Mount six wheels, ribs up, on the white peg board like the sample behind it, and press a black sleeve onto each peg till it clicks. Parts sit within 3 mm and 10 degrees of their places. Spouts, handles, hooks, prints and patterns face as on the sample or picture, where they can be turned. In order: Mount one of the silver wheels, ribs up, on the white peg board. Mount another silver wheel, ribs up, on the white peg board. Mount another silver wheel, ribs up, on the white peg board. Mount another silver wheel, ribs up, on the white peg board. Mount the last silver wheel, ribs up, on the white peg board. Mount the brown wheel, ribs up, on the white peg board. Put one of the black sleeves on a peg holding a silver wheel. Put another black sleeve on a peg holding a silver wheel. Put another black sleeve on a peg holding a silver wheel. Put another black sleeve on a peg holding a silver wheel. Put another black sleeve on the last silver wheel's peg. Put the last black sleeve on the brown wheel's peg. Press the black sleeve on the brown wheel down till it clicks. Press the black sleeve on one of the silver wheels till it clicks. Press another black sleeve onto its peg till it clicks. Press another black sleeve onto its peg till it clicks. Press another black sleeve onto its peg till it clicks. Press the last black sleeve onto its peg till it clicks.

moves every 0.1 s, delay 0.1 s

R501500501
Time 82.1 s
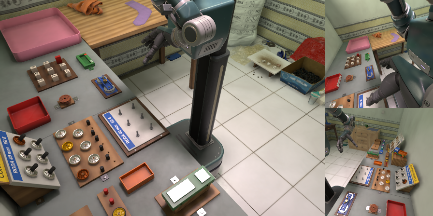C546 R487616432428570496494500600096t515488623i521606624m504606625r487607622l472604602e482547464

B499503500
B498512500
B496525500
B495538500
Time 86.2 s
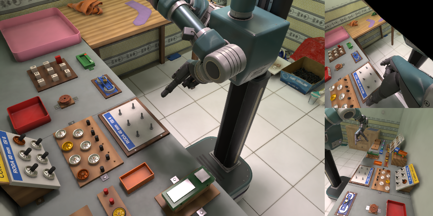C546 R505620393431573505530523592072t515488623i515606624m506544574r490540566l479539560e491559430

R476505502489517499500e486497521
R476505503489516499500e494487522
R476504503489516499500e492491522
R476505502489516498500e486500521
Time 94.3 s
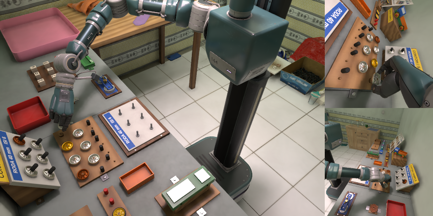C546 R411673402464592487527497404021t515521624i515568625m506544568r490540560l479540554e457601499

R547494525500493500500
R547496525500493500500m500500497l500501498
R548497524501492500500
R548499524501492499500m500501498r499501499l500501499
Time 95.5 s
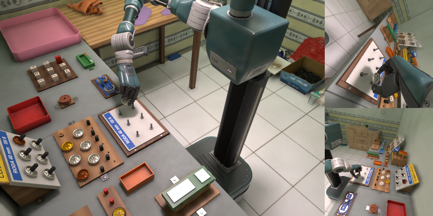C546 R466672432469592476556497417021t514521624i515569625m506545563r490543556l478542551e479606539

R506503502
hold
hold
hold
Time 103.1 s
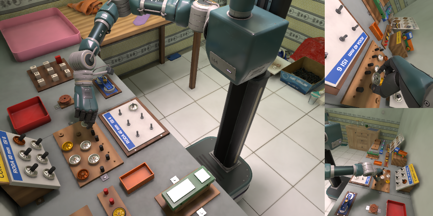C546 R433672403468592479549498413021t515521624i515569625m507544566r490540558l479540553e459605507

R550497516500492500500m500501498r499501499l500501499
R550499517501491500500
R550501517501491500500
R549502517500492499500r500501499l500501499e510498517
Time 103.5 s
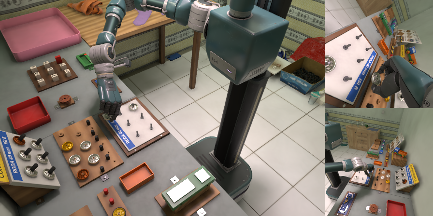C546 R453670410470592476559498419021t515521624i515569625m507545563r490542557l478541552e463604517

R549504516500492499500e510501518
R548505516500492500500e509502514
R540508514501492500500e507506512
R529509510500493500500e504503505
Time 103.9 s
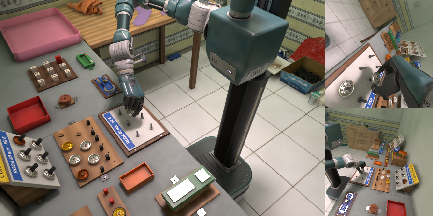C546 R472672417473592473568498426021t515521624i515569625m507545563r490543556l478542551e467604524

R516508504500495499500e502506504
Re501503502
hold
hold
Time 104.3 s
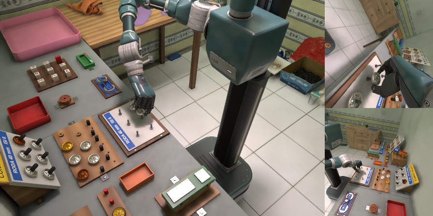C546 R480675420476593471573498431021t515521624i515569625m507545563r490543556l478542551e468605525

hold
hold
R501500500
hold
hold
Rt500517496r500501500
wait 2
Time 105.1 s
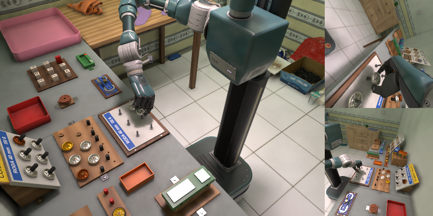C546 R480675420476593471573498431021t515521624i515569625m507545563r490543556l478542551e468605525

R502502499
R503504499
R502505500
R502504500
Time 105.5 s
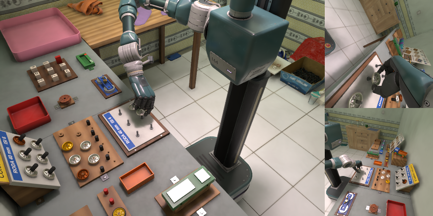C546 R480675420476593471573498431021t514521624i515569625m507545563r490543556l478542551e468606525

R502504500
R502504500
R501503500
R501501499
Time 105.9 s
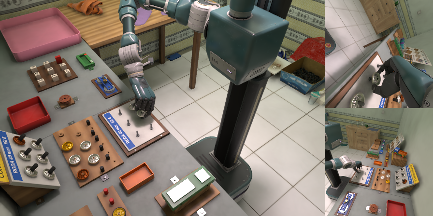C546 R480677420476593471573498431021t514521624i515569625m507545563r490543556l478542551e468606525

hold
hold
R502506500
R502511500
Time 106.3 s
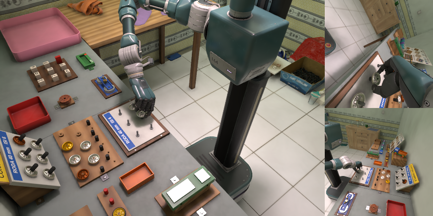C546 R480678420476593471573498431021t514521624i515569625m507545563r490543556l478542551e467606525

R501512500
R501508500
hold
hold
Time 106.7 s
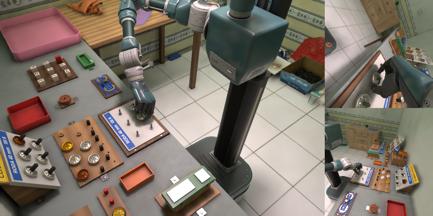C546 R480682420476593471573498431021t514521624i515569625m507545563r490543556l478542551e467608524

hold
Rt501513498i502486497
R501499499t501504499i501495499
Rt500499500i500501500
Rt500499500i500501500
Rt500499500i500502500
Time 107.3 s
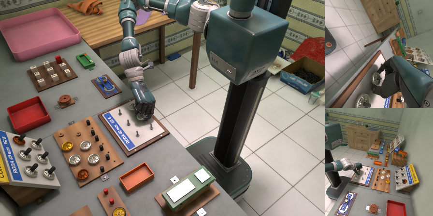C546 R480682420476593471573498431024t514519624i515571626m507545563r490543556l478542551e467608524

R502499500t500498500i500502500
R502496500t500494500i500507500m500499502r500499501l500499501
R502492499t500490500i500512500m500499505r500500503l501497503
R501486499t501491500i500511500m500498507r500499504l501498505
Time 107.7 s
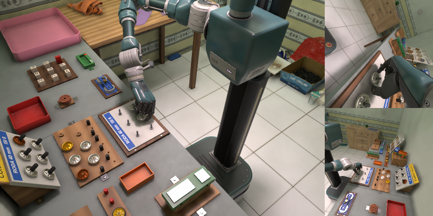C546 R480681420476593471573498431030t514515624i515576626m507544564r490543557l478541551e467608524

R500481498m500499507r500497505l500499503
R492478493501502501500m500500506r500498505l500501504
R482479485501505501500r500499504l500500503e495490492
R469484475500506500500r500501503e489489481
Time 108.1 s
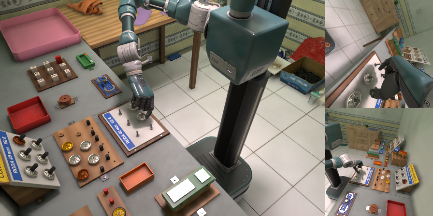C546 R477673418474593472571499430041t515508624i515585626m507543573r490540563l478540556e467606525

R459489469500506500500r500500502l500500502
R454494466500507500500r500500502
R453498466500507500500l501500501
R453501466499507500500
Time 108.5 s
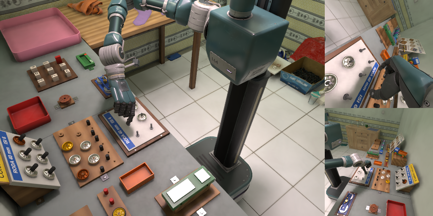C546 R460669406473593475564498424041t515508624i515585626m507544574r490541566l478540559e462602514

R453502466499507501500m500500501
R454505466500507501500l500499501
R456507467500507501500
R464511473500506501500
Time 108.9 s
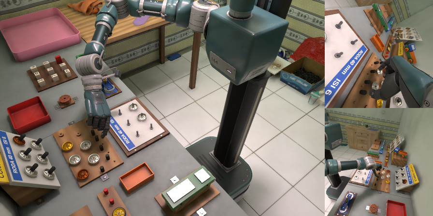C546 R441671392471593477557498418041t515508624i515585626m507543574r490541566l479539560e457604500

R475512481499506501500
R487508490
hold
hold
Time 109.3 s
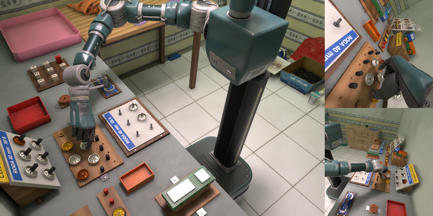C546 R431675385469593479551497414041t515508624i515585626m507543575r490541566l478539560e455608490

hold
hold
R502507499t500503500i500498500
R502513499501500500500t500505500i500496500
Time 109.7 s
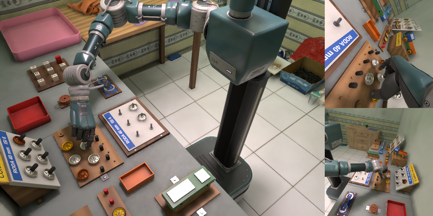C546 R431675385469592478551497414041t515508624i515585626m507543575r490541566l478539560e455608490

R502516499t500505500e499505494
R502513499t500504500i500496500
R501510500t500504500i500495500
R501507501i500495500
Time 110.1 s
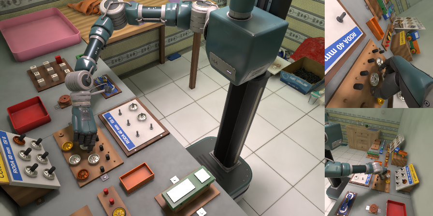C546 R431681384469593479551498414033t515513624i515580626m507543575r490541566l478539560e454610488

Rt500504500i500495499
R502501500t500504500i500494499
Rt500504500i500495500
Rt500504500
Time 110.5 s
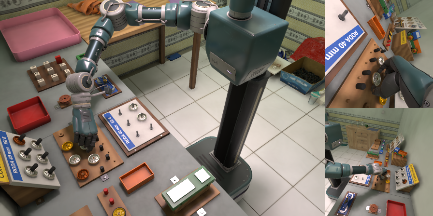C546 R431682385469593479551498414025t515518624i515573625m507543575r490541566l478539560e454611488

Rt500504500i500496500
Rt500502500
R501499500t500508499i501490498m500500497r500500498l500500498
R501496500t501515497i502485496r500500497l501500497
R501493500t501517496i502484496m500500497
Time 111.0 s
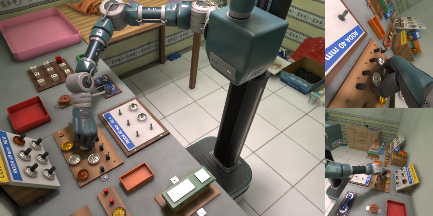C546 R431682385469593479551498414023t515519624i515571625m507543574r490541566l478539560e454611488

R502488499t501519496i502483496m500500497r500500497l501501497
R503485500t501518496m500500497r500500497
R510481503500497500500t501512498i502488498m500500497r500500497l501500498
R519480507500495500500t501507499i501493499m500500497r500500497l500500498
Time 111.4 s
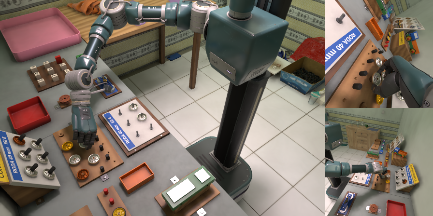C546 R431678385469593479551498414021t515521624i515570625m507544570r490541562l479540556e454608488

R532482511500493500500m500500497l500500498
R543486515500492500500i501492498m500500497r500501497l500500498
R549491517500491500500m500500497l500501498
R549494517500491500500t500510499i501490498m500501498
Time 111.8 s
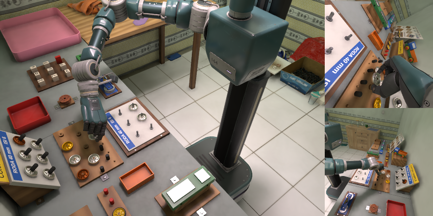C546 R443672389471593476559498419022t515520624i515571626m507544566r490541559l479540553e456604495

R549497517500491499500t500508499i501492499m500501498r499501499
R549499517501491499500l500501499
R550500517501492500500t500510498i501490498
R550501517500492500500t500512498i501488497r500501499e504494512
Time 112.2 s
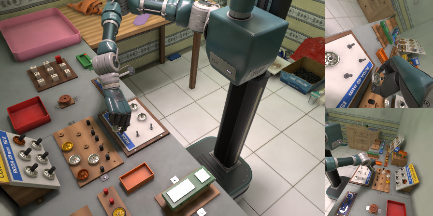C546 R463670396474593473569498427022t515520625i515571626m507545563r490542557l478541552e458602503

R550503517500491500500t500508499i501492498
R547505517500491500500
R539509514500492499500
R529509510501493499500
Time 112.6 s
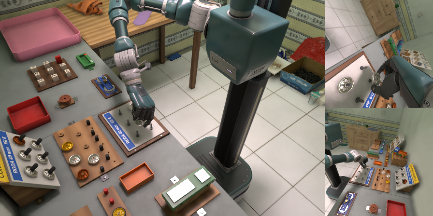C546 R482671403477593470577498436023t515520625i515570625m507545563r490543556l478542551e459600507

R516507505
R507502501500498500500
R502500500
hold
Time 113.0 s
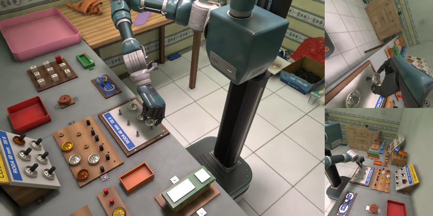C546 R490674406480593469581498441023t515520625i515570625m507545563r490543556l478542551e459602507

hold
R501503499
R502506499
R502506499
